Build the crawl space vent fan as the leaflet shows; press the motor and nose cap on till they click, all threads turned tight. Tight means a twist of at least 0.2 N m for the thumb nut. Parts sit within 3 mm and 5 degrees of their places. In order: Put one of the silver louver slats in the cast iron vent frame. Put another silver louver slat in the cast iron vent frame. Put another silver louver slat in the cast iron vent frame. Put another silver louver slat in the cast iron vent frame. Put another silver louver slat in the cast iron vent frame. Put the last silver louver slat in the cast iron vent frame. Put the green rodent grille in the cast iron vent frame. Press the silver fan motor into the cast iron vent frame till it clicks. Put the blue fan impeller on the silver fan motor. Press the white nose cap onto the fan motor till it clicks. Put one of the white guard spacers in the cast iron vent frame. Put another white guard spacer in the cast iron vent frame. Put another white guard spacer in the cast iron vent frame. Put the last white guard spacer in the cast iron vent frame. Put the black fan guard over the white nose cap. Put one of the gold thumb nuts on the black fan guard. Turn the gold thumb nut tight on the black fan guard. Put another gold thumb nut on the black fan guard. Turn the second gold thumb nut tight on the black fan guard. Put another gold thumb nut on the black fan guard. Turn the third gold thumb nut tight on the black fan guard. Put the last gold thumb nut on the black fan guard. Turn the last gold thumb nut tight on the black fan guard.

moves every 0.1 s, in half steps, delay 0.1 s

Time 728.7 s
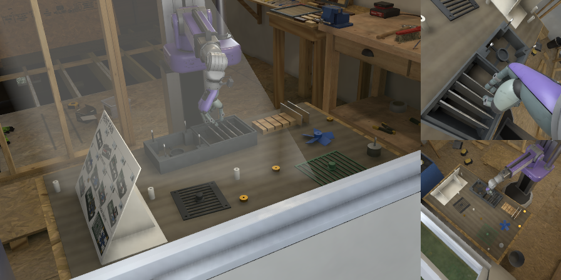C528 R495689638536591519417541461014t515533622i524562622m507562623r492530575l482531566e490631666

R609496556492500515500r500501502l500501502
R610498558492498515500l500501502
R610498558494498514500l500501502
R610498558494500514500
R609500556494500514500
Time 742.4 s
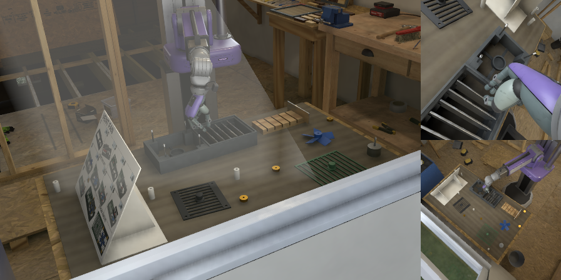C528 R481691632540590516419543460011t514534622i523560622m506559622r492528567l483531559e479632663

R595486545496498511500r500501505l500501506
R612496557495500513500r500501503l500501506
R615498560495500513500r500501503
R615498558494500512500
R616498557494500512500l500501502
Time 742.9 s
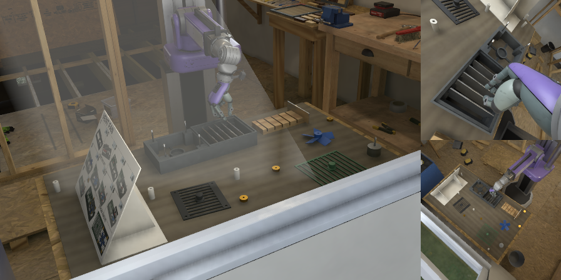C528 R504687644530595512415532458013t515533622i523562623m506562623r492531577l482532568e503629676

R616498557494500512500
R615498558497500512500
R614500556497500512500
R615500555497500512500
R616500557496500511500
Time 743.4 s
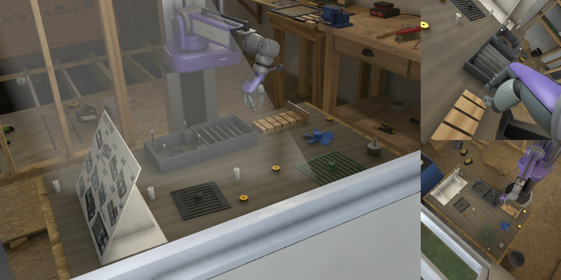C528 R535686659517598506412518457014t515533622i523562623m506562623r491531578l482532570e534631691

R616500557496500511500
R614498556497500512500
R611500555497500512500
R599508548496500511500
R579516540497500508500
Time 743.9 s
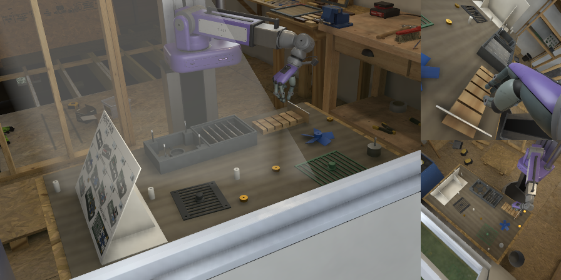C528 R566686675504600501410504457014t515533622i523562623m506562623r491531578l482532570e566633704

R547530524
R520540508
R503534501502500499500
R500520500
R498510501
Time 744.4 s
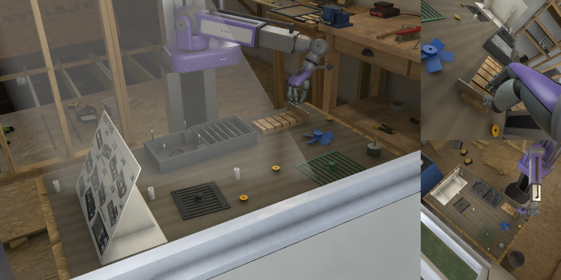C528 R578694681500600500410500457014t515533622i523562623m506562623r491531578l482532570e579641709

R497504499
hold
hold
R498498501
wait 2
R498506501
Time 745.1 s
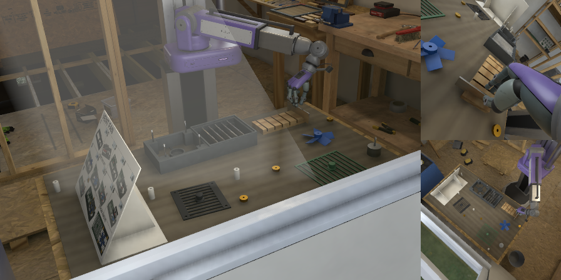C528 R578696681500600500410500457014t515533622i523562623m506562623r491531578l482532570e579642709

R498514501
R499520503
R497520504
R496516502501498502500
R498512501
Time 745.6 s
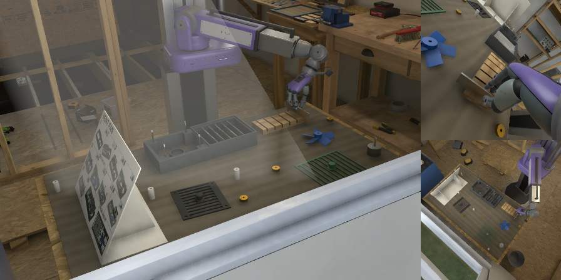C528 R577701681500600500410500457014t515533622i523562623m506562623r491531578l482532570e579646709

hold
hold
Rt500502500i500498500m501497500
Rt500505500i500495499m501494500
hold
Rt500505500i500496499m500494499
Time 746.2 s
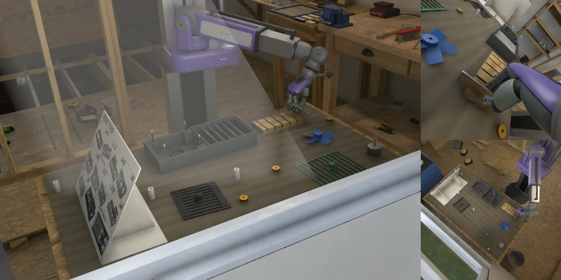C528 R578702681500600500410500456010t515535622i523560622m507559623r491531578l482532570e579647709

Rt500504500i500496499m500494499
Rt500504500
Rt500499500m500499500
Rt500502499m499498499
Rt501510496i499497499m499494497r500500498l501500500
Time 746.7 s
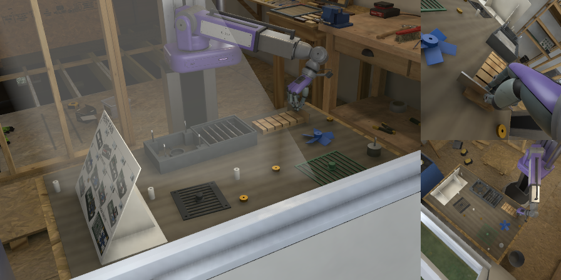C528 R578702681500600500410500456002t515538623i523555621m507554624r491531578l482532570e579647709

Rt502519492i499494498m499490495r500499496l501499496
Rt503524489i498491497m499487494
Rr500499496l502499496
Ri498491497r500499496l502500496
Rm496487493r500499496l502500496
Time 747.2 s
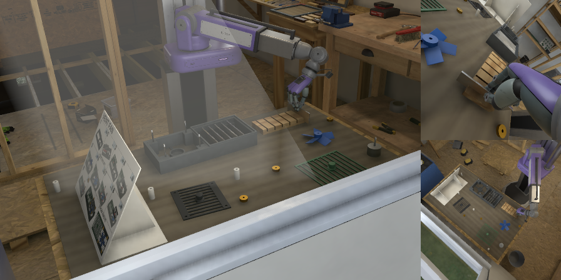C528 R578702681499600500410500456000t515540622i523554621m509553623r492530575l483531566e579647709

Rr500499496l501499496
R498494501r500499496l500499496
R498472501
R497446499r500499496l500500497
R492418497r500499496
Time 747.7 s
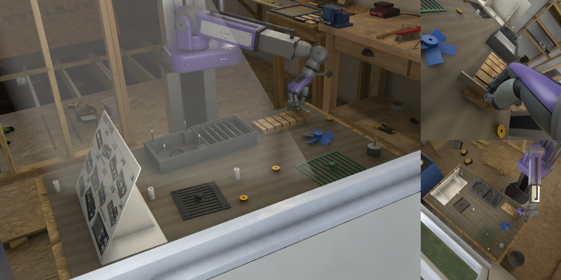C528 R578700681500600500410500456000t515539622i523553621m509553623r492529570l483530560e579645709

R480406492499500498500
R452428479502500495500r500500496l500501499
R422460462505500493500
R401482452506500490500
R392494446506500490500
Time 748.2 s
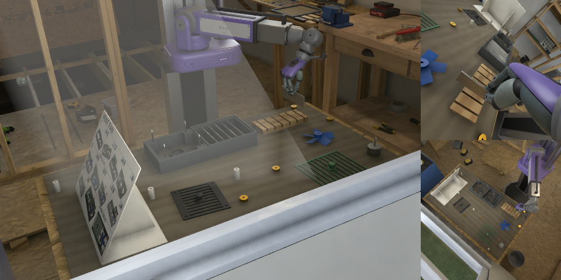C528 R568681676503600502410504456000t515539622i523553621m509553623r492528565l483531557e569629705

R387498446506500490500
R387500446506500490500
R387500446506500488500
R386498444506500488500
R386498444506500490500
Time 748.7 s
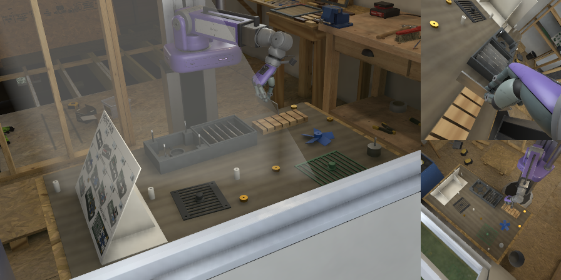C528 R539681661514599509412517456000t515539622i523553621m509553623r492528565l483531557e539626691

R386498444506500490500
R386500444505500491500
R386500444505500491500
R386500444506500490500
R386500444506500490500
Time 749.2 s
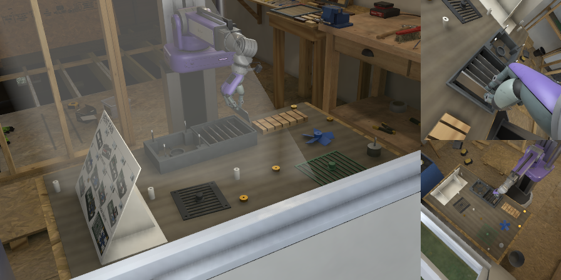C528 R510681646524596516414528458000t515539622i523553621m509553623r492528565l483531557e510625676

R386500444506498490500t503522489i499493497m496486492r500500498
R392500446506498490500
R401502450505500491500
R416506458504500494500
R446520475503500496500
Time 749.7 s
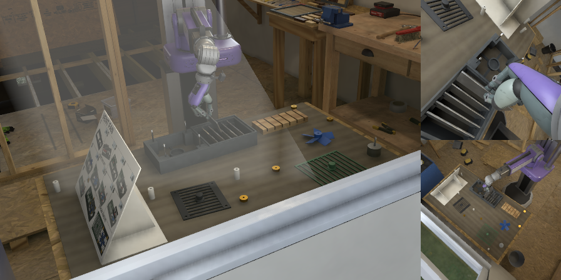C528 R481681631533591523418540459000t515539622i524553621m507553623r492528564l483531556e482624660

R474532488
R492530497
R498518501
R501510502
R500504500
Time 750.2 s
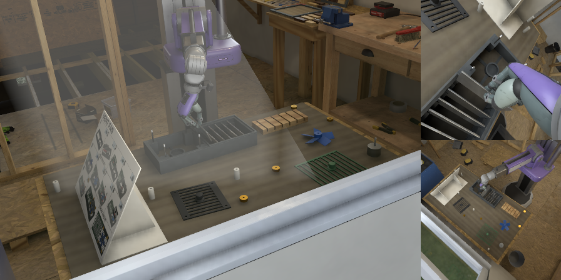C528 R474688628535591524419542460000t515539622i524553621m507553623r492528564l483531556e476629655

hold
R498498501
hold
hold
R498500501499500498500
R496502500500500496500
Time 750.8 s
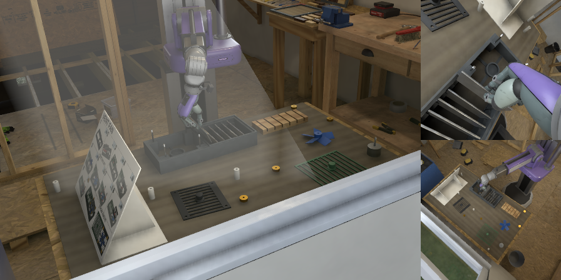C528 R474688627535591524419542460000t515539622i524553621m507553623r492528564l483531556e476630655

R492504502502500495500
R491504500502498495500
R494504501
R498504501
R501504502
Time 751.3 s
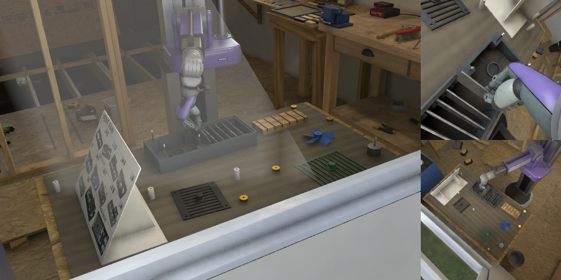C528 R473690627538589525421545459000t515539622i524553621m507553623r492528564l483531556e473631654

R502506504
R504506503
R504506500
R504506500
R505506502496500502500
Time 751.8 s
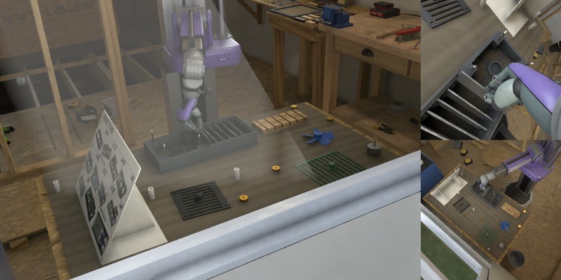C528 R474692627538589525421545460000t515539622i524553621m507553623r492528564l483531556e474632654

R507506505494502505500
R506506508492502506500m498487493
R506506508491502504500
R506506508492502506500
R506506508492502506500m503490495
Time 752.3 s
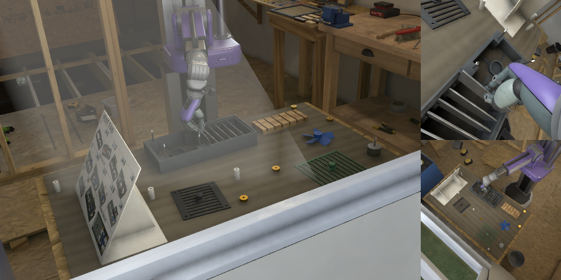C528 R475694628534592519418539458000t515539622i524553621m502552622r492528564l483531556e477635658

R503504505494502505500
hold
R498500501498500501500
hold
R500498500t501522490i497492497m499489494
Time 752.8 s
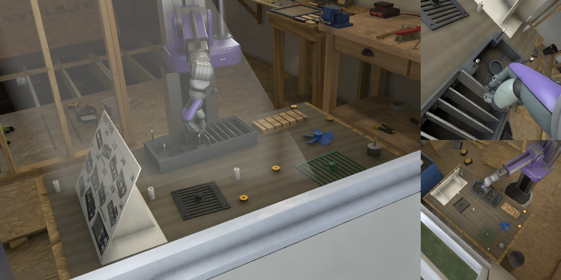C528 R476695629532594515417535457000t516539622i524553621m506552623r492528564l483531556e479636662

R501498502500498500500
R501500502497492499500
R501500502497492499500
hold
R501500502498498501500
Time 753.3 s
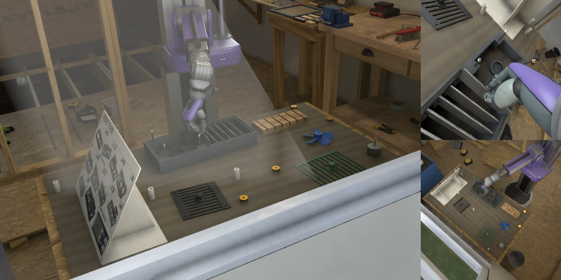C528 R476696629531594515419535454000t516540622i523555621m505552623r492528564l483531556e479636663

R502502504497500504500t500521490i498489496
R504502503498500505500
R505504502498500505500
R504504503497500504500
R498498501500500500500
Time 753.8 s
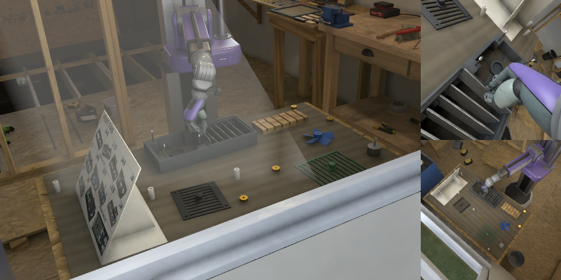C528 R477696630528595513417531453000t515540622i523554621m505552623r492528564l483531556e481637664

R498498501
Rt499521490
hold
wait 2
R500496500499500503500
R498492501
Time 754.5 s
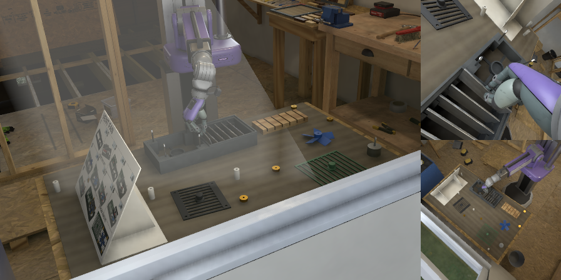C528 R477696630528595514418531453000t515540622i523554621m505552623r492528564l483531556e481637664

R496492500499494498500
R495494498500490496500
R496496500500492496500t498520491
hold
R498498501
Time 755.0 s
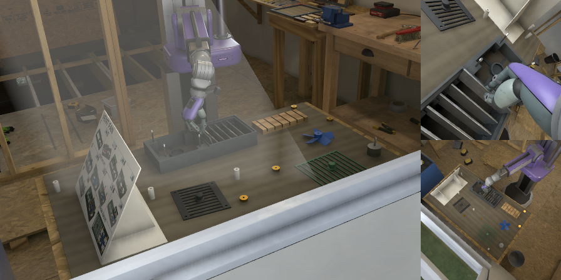C528 R476695629528595515420532449000t515540622i523554621m505552623r492528564l483531556e480636664

hold
hold
hold
R498500501500502500500
R498502501502506499500
hold
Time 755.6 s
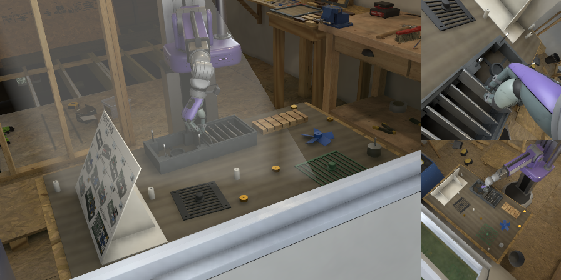C528 R476695629529595515420532449000t515540622i523554621m505552623r492528564l483531556e480636664

R499500503500502500500
R501500502
R504500503497500504500
R504502503498500505500t497521490
R504504505498500505500
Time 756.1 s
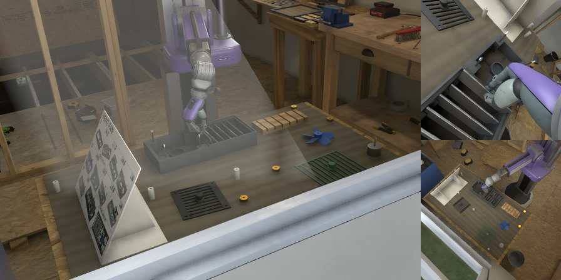C528 R477696630527595514419531451000t515540622i523554621m505552623r492528564l483531556e480637664

R504504503497500504500
R504504503
R501504502
hold
hold
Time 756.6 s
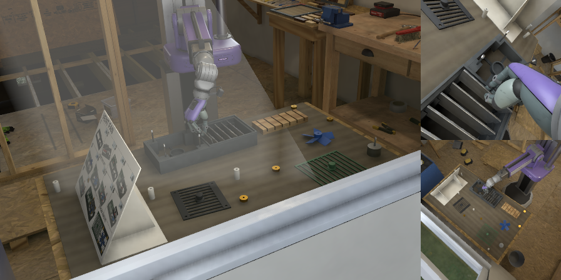C528 R478697630525596513418528450000t514540622i523554621m505552623r492528564l483531556e483638665

R498498501
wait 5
Rt498512495i499494498m501493497r500500499
R498498501t500501500i500499500m500499500r500500499
R497496499t500499500i500501500m500501500r499500500l500500499
R497494499r499500500l500500499
R496490500t500500499i500501500m499502499r500500499l500500501
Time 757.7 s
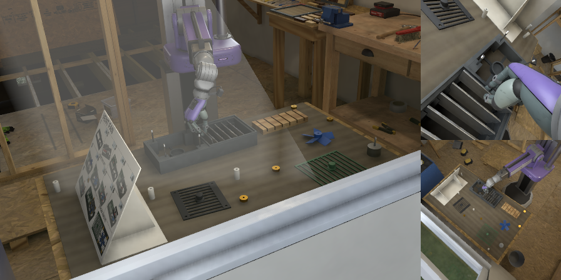C528 R478697630525596513418528450001t514537623i523555621m505553623r492528564l483531556e482638665

R493482499i500502500r501500500l500500501
R490472498t500496499i500505501m499505500
R490462498t500499500i500503501m501503501r500500504l500500506
R495460498t500496500i500505501m502506500r499502509l500500509
R497462499t501495500i500507501m502508500l500500506
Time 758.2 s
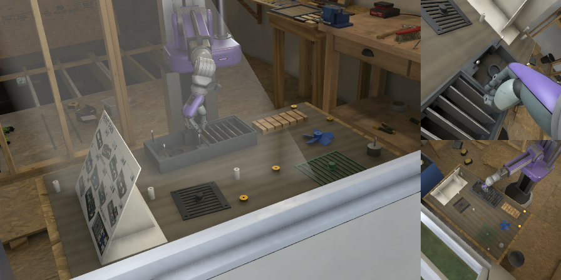C528 R476691629525596513418528450008t514535622i523559622m504557623r493528565l483531557e481633665

R498464501t501491500i500509501m501510500r499501505l500501507
R500468500t501489500i500512500m500511500r500501503
R501480502t500492500i500508500m500508500r500501503l500502504
Ri500504499r500501503l500501502
Rl500501502
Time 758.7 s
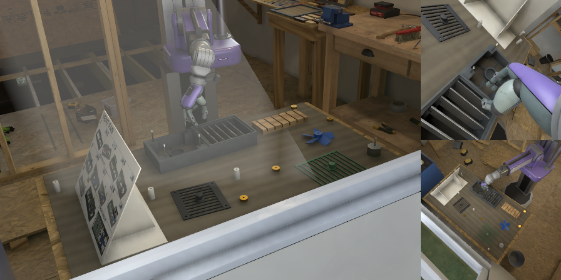C528 R476683629525596513418528450031t515525622i523571623m506570623r492531575l482532567e481626665

Rr500500502
Rl500500503
Rl500500501 B501506500
Rl500500502 B502516500
B504527500
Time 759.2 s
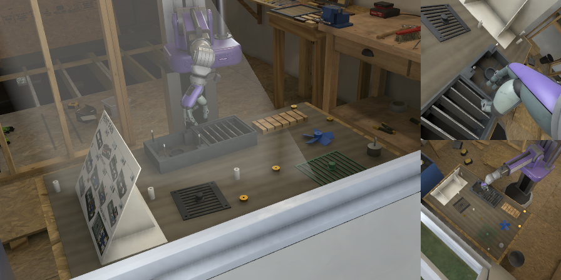C528 R477683629526596513418529450034t515523622i523572623m506572623r492531578l482532570e482626665

B505537500
B507546500
B508554500
B508560500
B509564500
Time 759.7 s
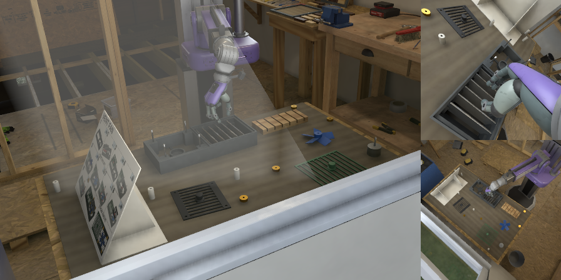C528 R501683632526596513418529450034t515523622i523572623m506572623r492531579l482532570e503626668

B509565500
B509565500
B509563500
B508558500
B507550500
